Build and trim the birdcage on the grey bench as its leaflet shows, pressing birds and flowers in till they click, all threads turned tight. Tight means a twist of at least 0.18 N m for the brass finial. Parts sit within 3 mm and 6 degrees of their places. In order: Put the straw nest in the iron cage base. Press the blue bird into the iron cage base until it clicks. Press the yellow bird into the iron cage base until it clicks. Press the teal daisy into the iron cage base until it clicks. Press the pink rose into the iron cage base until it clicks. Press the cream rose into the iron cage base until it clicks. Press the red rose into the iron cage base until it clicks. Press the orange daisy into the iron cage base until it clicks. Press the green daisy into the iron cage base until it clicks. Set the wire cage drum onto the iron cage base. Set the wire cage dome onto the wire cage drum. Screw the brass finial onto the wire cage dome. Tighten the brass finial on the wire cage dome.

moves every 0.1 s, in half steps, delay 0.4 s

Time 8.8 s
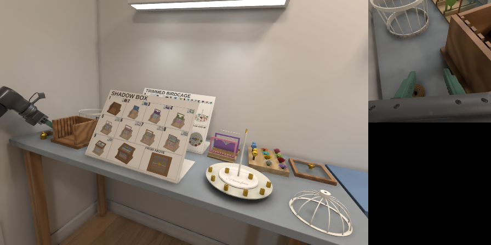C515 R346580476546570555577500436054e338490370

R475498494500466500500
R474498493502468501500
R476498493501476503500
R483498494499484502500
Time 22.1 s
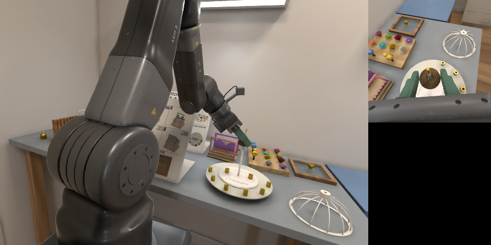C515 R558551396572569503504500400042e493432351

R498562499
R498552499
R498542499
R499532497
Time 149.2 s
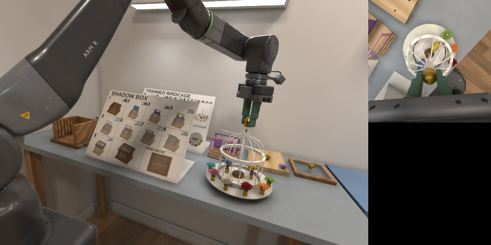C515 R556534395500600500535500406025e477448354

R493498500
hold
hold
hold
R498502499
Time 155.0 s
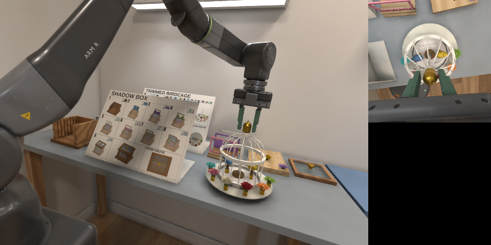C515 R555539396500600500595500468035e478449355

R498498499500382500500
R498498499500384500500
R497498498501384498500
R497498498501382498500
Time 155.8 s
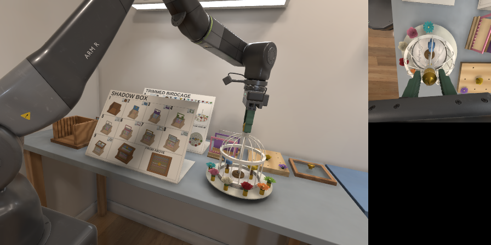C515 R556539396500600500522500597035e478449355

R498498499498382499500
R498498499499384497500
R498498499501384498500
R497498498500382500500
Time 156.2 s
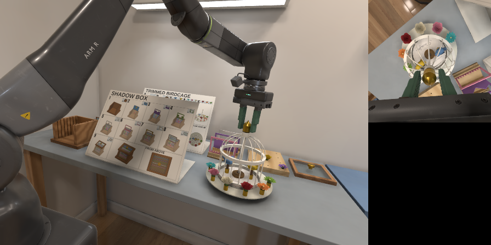C515 R556539396500600500438500578035e478449355

R497500498500382500500
R498498499500384500500
R498496499499384497500
R498498499499382497500
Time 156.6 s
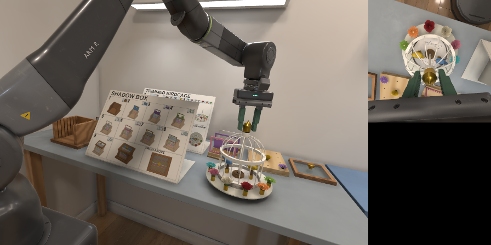C515 R556539395501600501401501489035e478448355

R497498498500382500500
R497498498500384500500
R498498499500392500492
R497498501500432500500
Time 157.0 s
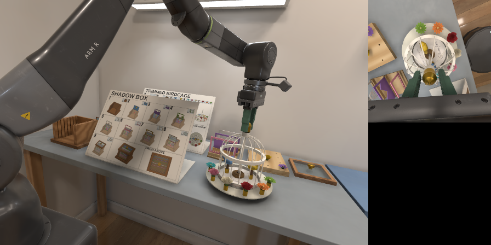C515 R556539395500600500446500416035e478449355

hold
hold
R497498498501500498492
hold
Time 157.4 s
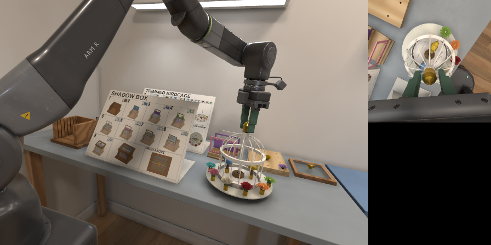C515 R556539395500600500530500405035e478449355

R497498498500508500492
R497498498500550500500
R497498498500594500500
R497498498502614501500
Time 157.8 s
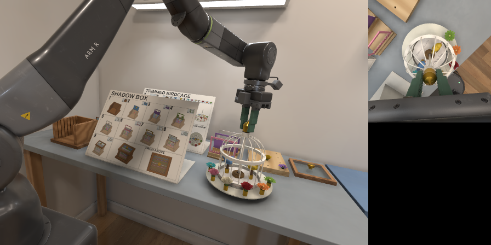C515 R556539395500600500540500408026e478449355

R497498498502618501500
R497496498500616500500
R497496498500616500500
R497496498502618501500
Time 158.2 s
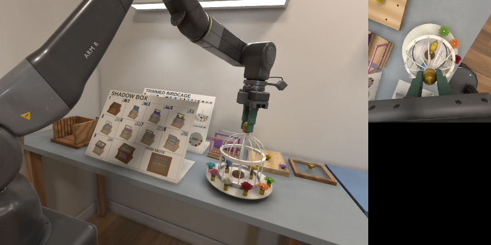C515 R556539395501600500504500400025e478449355

R497496498502618501500
R497496498502618501500
R497496498500618500500
R497496498500616500500
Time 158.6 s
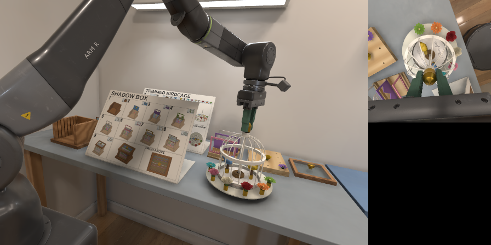C515 R556539395501600500424501434025e478449355

R497496498502616501500
R497496498502618501500
R497496498502618501500
R497496498501618503500
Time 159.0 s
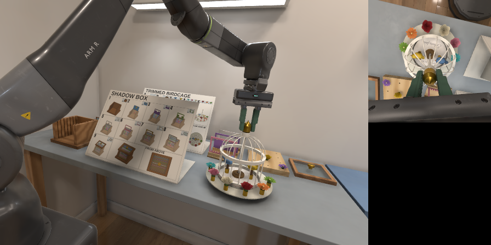C515 R556539395501600500402501519025e478448355

R496496500502618501500
R497496498502618501500
R497496498502616501500
R497496498502616501500
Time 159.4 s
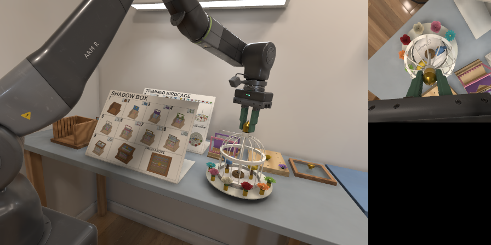C515 R556539395501600500443500582025e478448355

R497496498503618499500
R497496498501618498500
R497496498500618500500
R497496498500618500500
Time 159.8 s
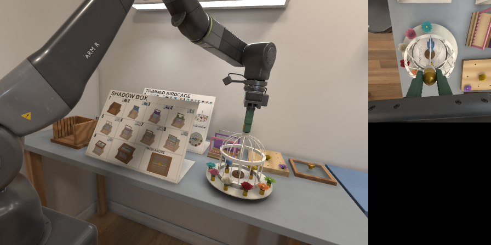C515 R556539395500600500540500592025e478449355

R497496498501616498500
R497496498500616500500
R497496498500610500500
R497496498500568500500
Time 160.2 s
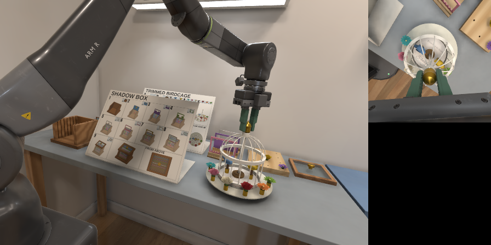C515 R556539395500600500593500537025e478449355

R497496498500524500500
hold
hold
R497496498500498500510
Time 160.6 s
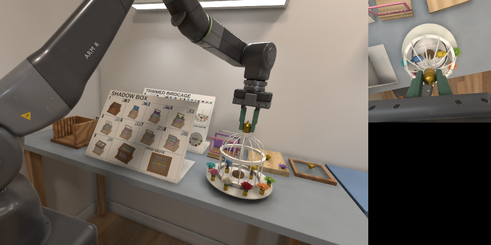C515 R556539395500600500582500443025e478449355

hold
hold
hold
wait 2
R497498501500492500500
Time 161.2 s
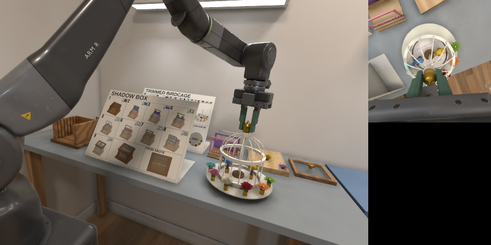C515 R556539395500600500576500435025e478449355

R498498499500450500500
R498498499501406498500
R498498499501386498500
R497498498500382500500
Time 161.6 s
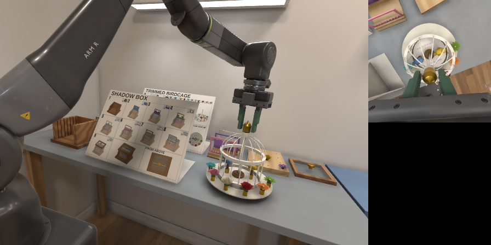C515 R556539395500600500576500435035e478449355

R497498498500382500500
R498498499500384500500
R498498499500384500500
R498498499500382500500
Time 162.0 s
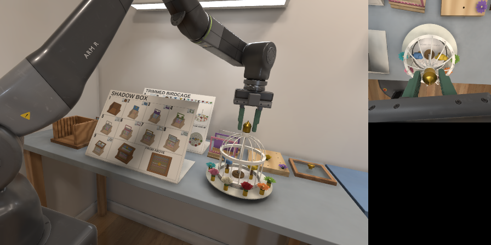C515 R556539395500600501597500477035e478448355

R497498498501382498500
R497498498501384498500
R497496498498384499500
R498498499498382499500
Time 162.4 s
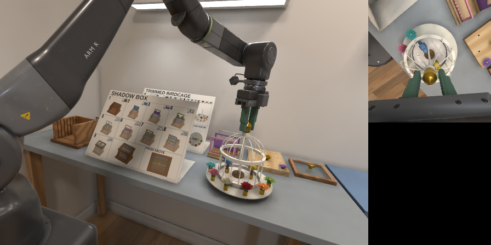C515 R556539395500600500571500570035e478449355

R497498501500382500500
R498498499500384500500
R498498499501384498500
R497498498501382498500
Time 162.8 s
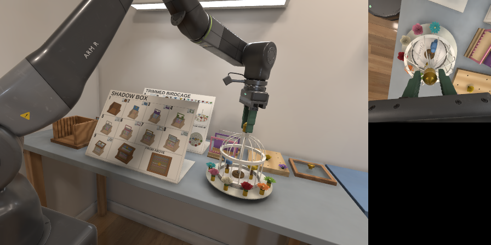C515 R556539395500600500489500599035e478449355

R497498498498382499500
R498498499498382499500
R498498499500382500500
R497498498500384500500
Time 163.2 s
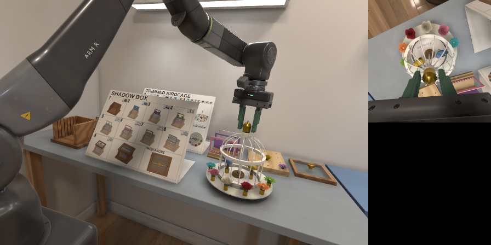C515 R556539395500600500422500563035e478449355

R497498498501384498500
R498498499501382498500
R498498499500382500500
R498498499500384500500
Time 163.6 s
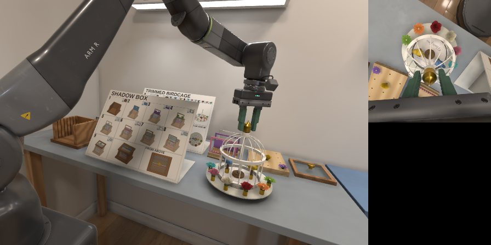C515 R556539395500600500406500467035e478449355

R498498499501384498500
R497496498501390498492
R497498498500432500500
R497498498500478500500
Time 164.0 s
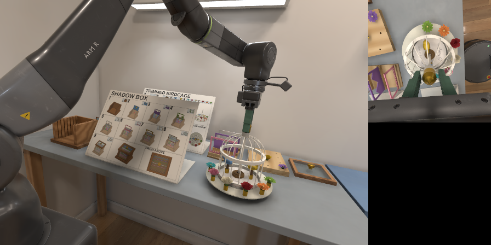C515 R556539395500600500467500406035e478449355

R498498499
R498498499501500498492
R498498499500500500492
hold
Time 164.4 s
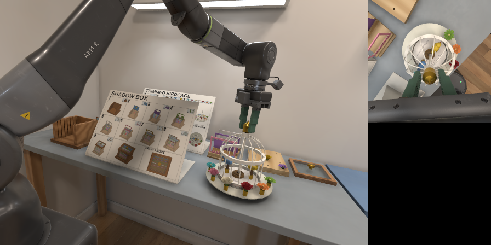C515 R556539395500600500538501408035e478449355

hold
R498498499501508498492
R498498499500550500500
R498498499500594500500
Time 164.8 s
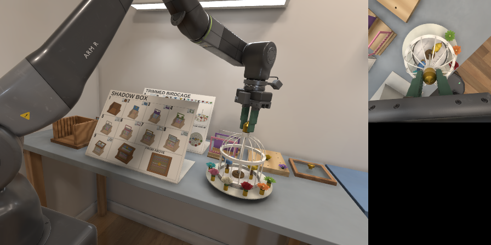C515 R556539395500600501540501408025e478449355

R498498499500612500500
R498498499500616500500
R497498498500618500500
R497498498500618500500
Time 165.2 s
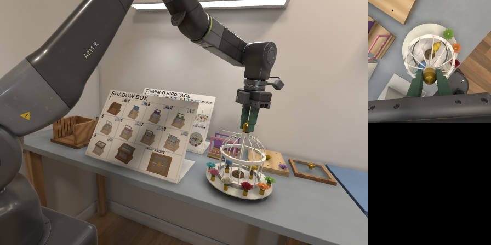C515 R556539395500600501532501405025e478449355

R497498498500618500500
R497498498500618500500
R497498498502616501500
R497498498502616501500
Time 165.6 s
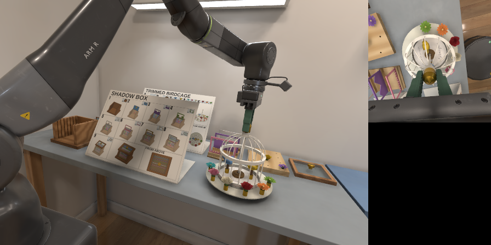C515 R556539396500600501450501413025e478449355

R497498498499618502500
R497498498501618503500
R497498498502618501500
R497498498502618501500
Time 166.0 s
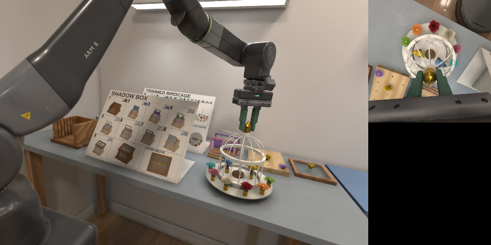C515 R556539396501600500401501485025e478448355

R497498498502618501500
R497498498502616501500
R496498500502616501500
R496498500502618501500
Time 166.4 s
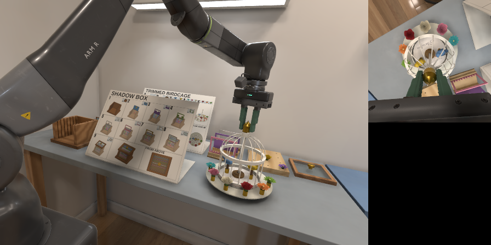C515 R556539396501600500435500576025e478449355

R496498500502618501500
R496498500503618499500
R496498500503618499500
R496498500503616499500
